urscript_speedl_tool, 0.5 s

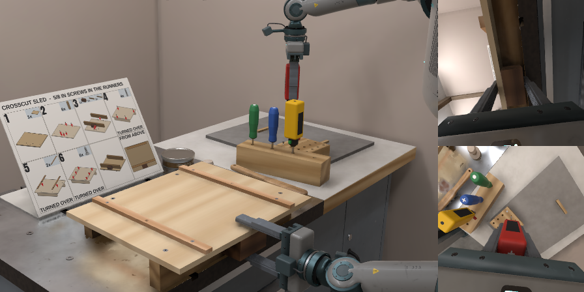R 233 417 1728, 2 100 0, 8 0 100, 42. L 57 581 1102, -73 0 68, 0 100 0, 70. Base. Camera 624, 0 32 95, 100 -1 0

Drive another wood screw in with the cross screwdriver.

speedl(in_tool([0.001, -0.004, -0.010, 0.00, 0.00, 0.00]), a=5) # right
rq_move(192) # right
speedl(in_tool([0.000, 0.000, 0.000, 0.00, 0.00, 0.00]), a=5) # left
rq_move(116) # left
set_base([0.000, 0.000, 0.000])
